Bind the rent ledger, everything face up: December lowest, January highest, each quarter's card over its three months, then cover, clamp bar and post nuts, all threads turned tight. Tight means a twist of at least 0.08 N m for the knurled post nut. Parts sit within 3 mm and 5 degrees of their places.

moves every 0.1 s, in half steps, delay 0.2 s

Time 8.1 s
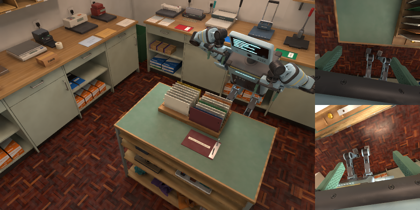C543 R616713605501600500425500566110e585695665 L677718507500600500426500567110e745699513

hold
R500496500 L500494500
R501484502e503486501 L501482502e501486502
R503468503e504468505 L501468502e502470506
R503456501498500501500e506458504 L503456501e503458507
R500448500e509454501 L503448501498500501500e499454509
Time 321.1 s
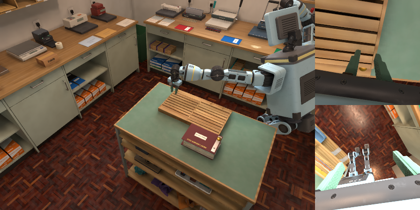C543 R751683674500600499585500552110e818665682 L538773584500600499422501563032e613715567

hold
hold
hold
hold
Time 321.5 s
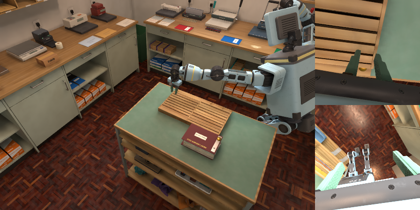C543 R750683674500600499585500552110e818665682 L538774584500600499422501563032e613715567

hold
L501498502
L498496505501502502500
L496492512
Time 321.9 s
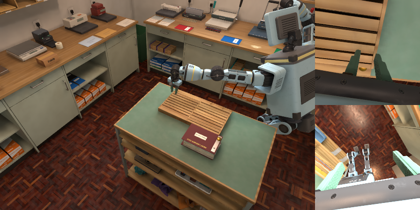C543 R750683674500600499585500552110e818665682 L538774584500600499422501563032e613715567

L494488517501504504500
L491484523502506506500
L491480527503506507500
L490476530504506509500
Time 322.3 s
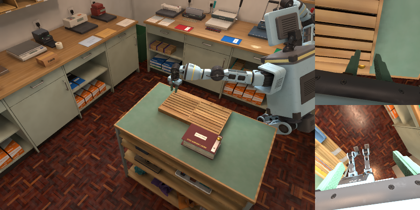C543 R750683674500600499585500552110e818665682 L537772586498600500423499564032e613715568

L489472532504506509500
L487470533502504512500
L485468534502504512500e507498519
L486468531504504511500e509494524
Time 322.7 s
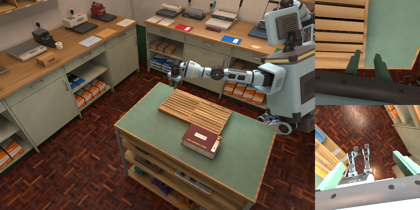C543 R750683674500600499585500552110e818665682 L535767592492600502427493568032e614715570

L488464530504504511500e509496524
L488464524504500511500e510500522
L490472519504498509500e510506522
L490472512504498509500e508504521
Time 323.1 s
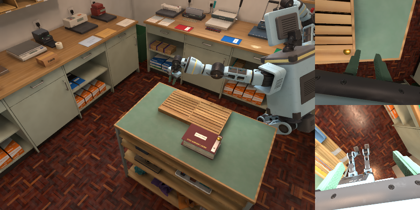C543 R750683674500600499585500552110e818665682 L532759599483598506430484569032e615714574

L494478507503496507500e509506522
L496484501502494506500e509504524
L501494497503494501500e511502524
L505502496502492499500e509504524
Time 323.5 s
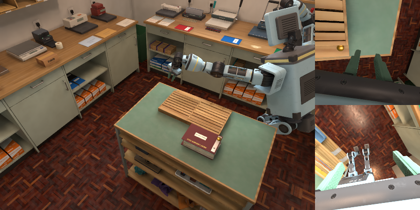C543 R750683674500600499585500552110e818665682 L530754602477597508430478568032e617715579

L510508492499492498500e510506526
L513518489498492494500e512506521
L518524487499492492500e510504522
L523530487498492490500e511504524
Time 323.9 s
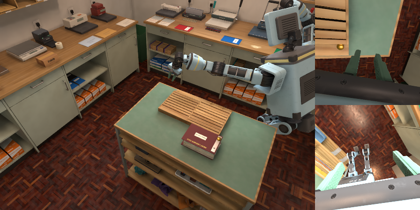C543 R750683674500600499585500552110e818665682 L531753601476597508426476563032e619716584

L525534488498494488500e514502520
L528538489495494487500e511502517
L531538492495496487500e509506518
L532538494495496487500e511506517
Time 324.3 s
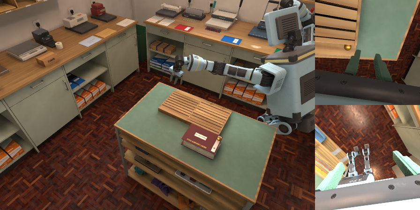C543 R750683674500600499585500552110e818665682 L536760598483598506421483559032e621717589

L530536495495498487500e509500514
L528532496498498488500e509504512
L526526496498500490500e507504512
L523522498497500493500e507502512
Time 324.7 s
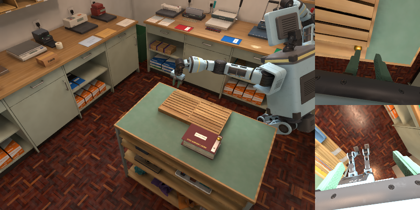C543 R750683674500600499585500552110e818665682 L543769597493600502418493557032e624717593

L516516498498500494500e503500507
L511510500498500494500e500500500
hold
L500500500
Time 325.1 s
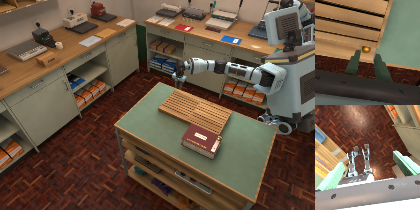C543 R750683674500600499585500552110e818665682 L547773596498600501418498557032e625718595

hold
hold
L500502500
L501516502
L501532504
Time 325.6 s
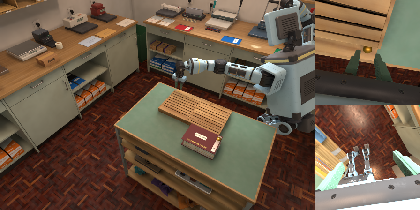C543 R750683674500600499585500552110e818665682 L548774596500600500418500557032e625718595

L501540504
L500540500
L500532500
L500524500
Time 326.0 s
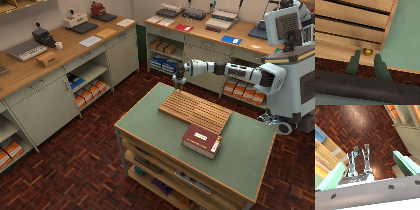C543 R750683674500600499585500552110e818665682 L548780597500600500418500557032e625721595

L500512500
hold
hold
L500500500500500500492
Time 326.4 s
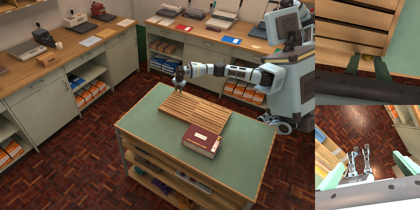C543 R750683674500600499585500552110e818665682 L548785597500600500418500557032e625724594

hold
hold
L500500500500500500492
hold
L500500500500500500492
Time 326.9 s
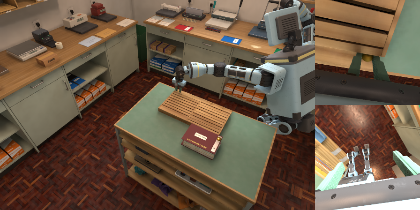C543 R750683674500600499585500552110e818665682 L548785597500600500418500557025e625724594

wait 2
L500468496500498500500
L503434490500494500500
L509414473500486500500e512454521
L514412454500478500500e510452520
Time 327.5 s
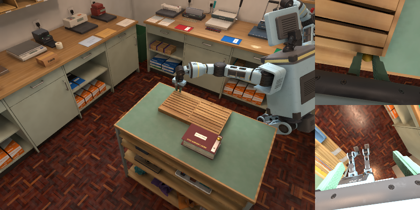C543 R750683674501600499585500552110e818665682 L548783596500600500417500556024e625723594

L520424435500474500500e508458516
L525442420500472500500
L527464408499470498500
L529480401497472499500
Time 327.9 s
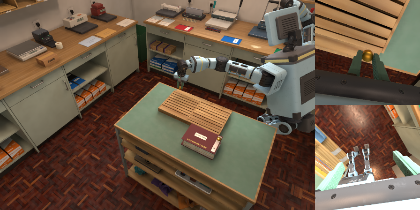C543 R750683674500600499585500552110e818665682 L551765587500600500410499544024e627713599

L529490397497472499500
L529494397500472500500
L529496397500474500500e482496475
L530496399500474500500e480494471
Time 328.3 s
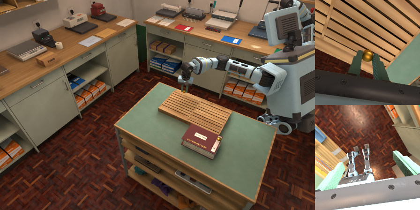C543 R750683674500600499585500552110e818665682 L557759566500600500403500523024e627712598

L530494399500472500500e478496465
L530494399499474498500e479498463
L530494399499474498500e477498455
L530496399500472500500e474498450
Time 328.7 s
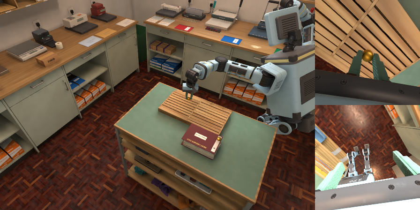C543 R750683674500600499585500552110e818665682 L564758543499600501400499503024e623711592

L530494399500472500500e475496445
L530494399500474500500e475496439
L530494399498474501500e479496439
L532496398498474501500
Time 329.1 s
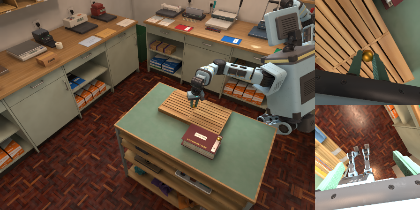C543 R750683674501600499585500552110e818665682 L570757521500600501402500482024e617711581

L530494399500472500500
L530494399500472500500
L530494399500474500500
L530494399500474500500
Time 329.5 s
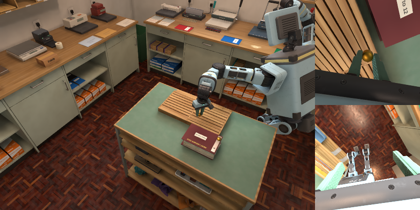C543 R750683674500600499585500552110e818665682 L577756499500600501407500462024e613710566

L530494399500474500500
L530496399498474501500
L530496399498472501500
L530494399500472500500
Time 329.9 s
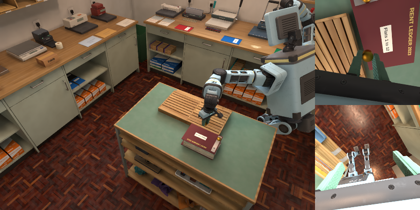C543 R750683674500600499585500552110e818665682 L583755476500600501417501444024e611710547

L531498401500474500500
L528502406498476501500
L521512426498480501500
L516522451500486500500
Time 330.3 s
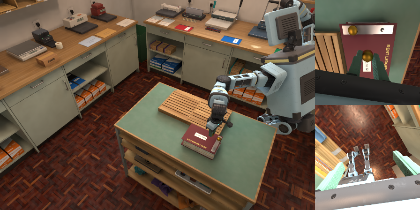C543 R750683674500600499585500552110e818665682 L590754454500600501430501429024e614709526

L506516476501492502500
hold
hold
L501500502
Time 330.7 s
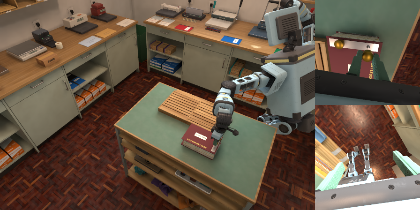C543 R750683674500600499585500552110e818665682 L593757442500600501439501421024e619710514

hold
L500504500
L500520500
L500536500
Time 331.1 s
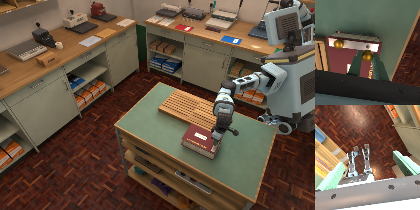C543 R750683674500600499585500552110e818665682 L593757442499600501439500421024e619710514

L497538499
L497532499
L500522500
L500514500
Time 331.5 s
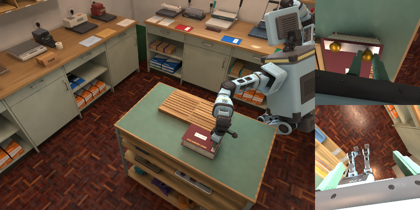C543 R750683674500600499585500552110e818665682 L593763442500600501439500421024e618711515

L500510500
L500510500
hold
hold
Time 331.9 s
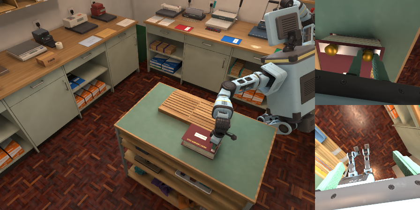C543 R750683674500600499585500552110e818665682 L593767442500600501439500421024e618711515

hold
L500502500499546498500
L500502500499590498500
L500502500500606500500
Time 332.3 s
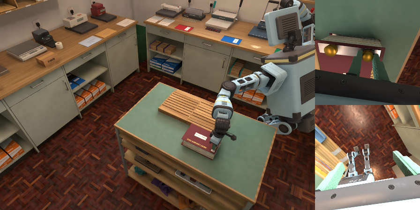C543 R750683674500600499585500552110e818665682 L593768442500600501436500423024e618711515

L500502500500608500500
L500502500501610497500
Re502500499 L500502500501610497500e501492497
L500502500502608499500
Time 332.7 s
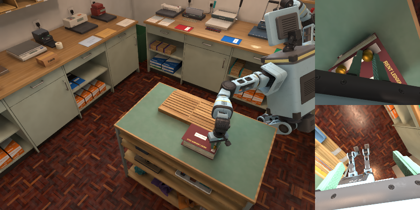C543 R750683674500600499585500552110e818665682 L593768442500600500400500492024e618711515

L498502501500608500500
L498502501499608498500
L498502501499608498500
L498502501502608499500
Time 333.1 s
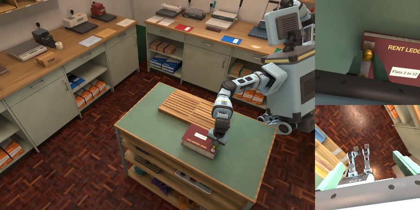C543 R750683674500600499585500552110e818665682 L593768442500600500426500567024e618710515

L498502501502608499500
L498502501500608500500
L498502501500608500500
L499502503499608498500
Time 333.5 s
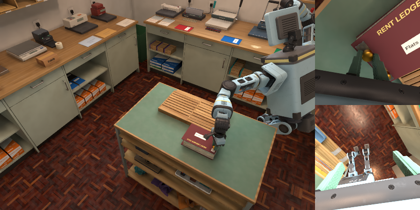C543 R750683674500600499585500552110e818665682 L593768442501600500498500600024e618711515

L499502503501608497500
L499500503502608499500
L499500503502608499500
L499500503502608499500
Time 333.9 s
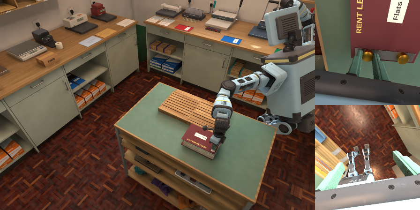C543 R750683674500600499585500552110e818665682 L593768442501600499563500577024e618711515

L499500503502600499510e498494501
L499500503502562499507
L501500502500522500500
L502500499500504500500
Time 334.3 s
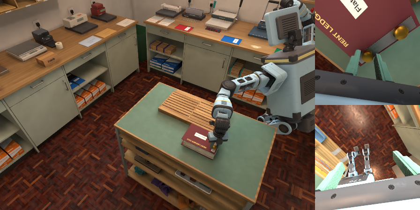C543 R750683674500600499585500552110e818664682 L593768443500600499600500504034e618710516

hold
hold
hold
hold
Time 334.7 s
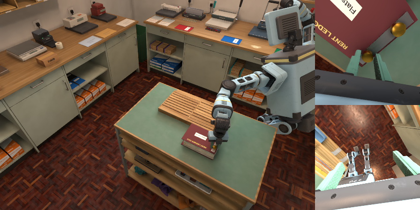C543 R750683674500600499585500552110e818664682 L593768442500600499600500499031e618710516

hold
L500500500500454500500
L500500500500408500500
L500500500500390500500
L500500500500388500500
L500500500500390500500
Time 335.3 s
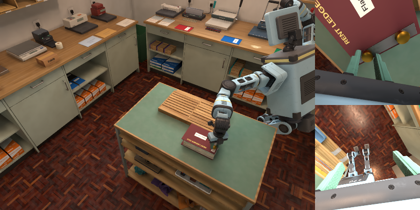C543 R750683674500600499585500552110e818664682 L593768442500600499597500523031e618710516

L500500500498390501500
L500500500498388501500
L498500501501388502500
L500500500501390502500
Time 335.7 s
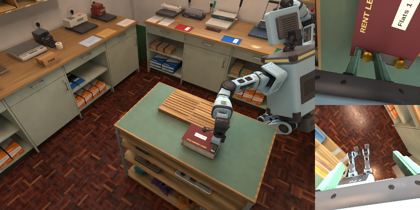C543 R750683674500600499585500552110e818664682 L593768442501600499540500592031e618711515

L500500500500390500500
L500500500500390500500
L500500500498390501500
L500500500498390501500
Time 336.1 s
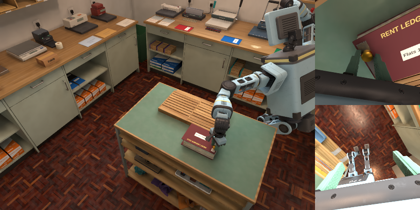C543 R750683674500600499585500552110e818664682 L593768442501600500458500591031e618711515

L500500500501390502500
L500500500501388502500
Re499500498 L500500500500388500500e500492500
L500500500500390500500
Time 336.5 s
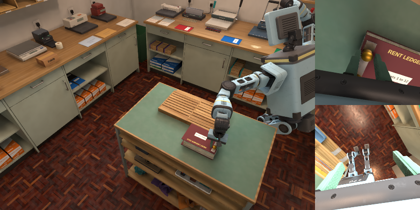C543 R750683674500600499585500552110e818664682 L593768442501600500409501540031e618711515

L500500500498390501500
L499498498498390501500
L500500500499390503500
L502500499501388502500
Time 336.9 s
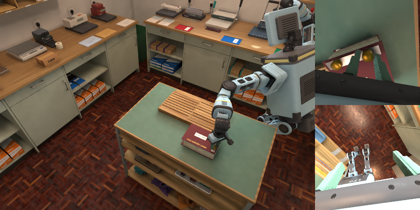C543 R750683674500600499585500552110e818664681 L593768442500600500413500450031e618711515

L500500500500388500500
L500500500500390500500
L500500500498390501500
L500500500498390501500
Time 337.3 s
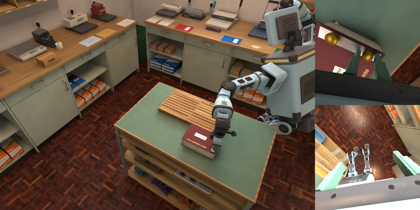C543 R750683674500600499585500552110e818664681 L593768442500600500479500402031e618711515

L500500500500390500500
L500500500501388502500
L500500500499396503500
L500498500498436501500
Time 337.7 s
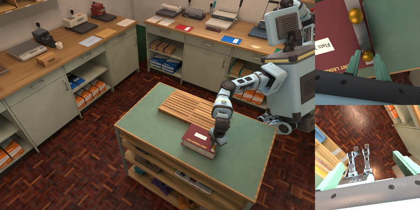C543 R750683674500600499585500552110e818664681 L593768442500600500558500419031e618711515

L500498500500478500500
L500500500
L500500500500500500492
hold
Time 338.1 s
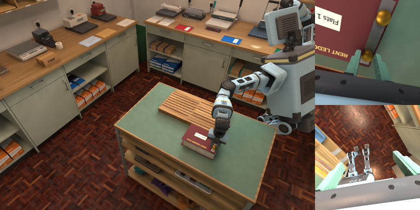C543 R750683674500600499585500552110e818664681 L593767442499600499590500457031e618711516

L500500500500500500492
hold
hold
L500500500500500500492
hold
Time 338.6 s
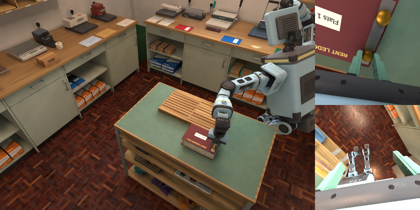C543 R750683674500600499585500552110e818664681 L593767442499600499590500457024e618711516

hold
L500500500499546498500
L500500500499594498500
L500500500502610499500
L500500500502610499500e499494498
L498500501500610500500
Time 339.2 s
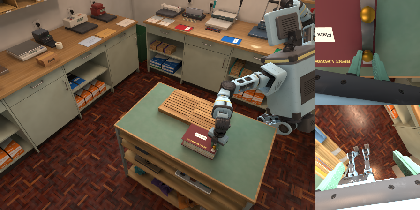C543 R750683674500600499585500552110e818664681 L593767442499600499563500422024e618712516

L498500501500610500500
L498500501499610498500
L498500501499612498500
L498500501502612499500
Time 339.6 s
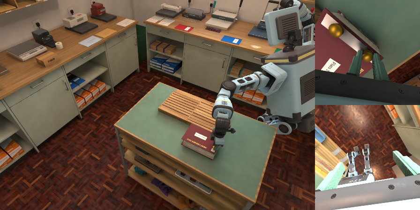C543 R750683674500600499585500552110e818664681 L593768442499600500485500401024e618711515

L498500501502610499500
L498500501502610499500
L499500503502610499500
L499500503502610499500
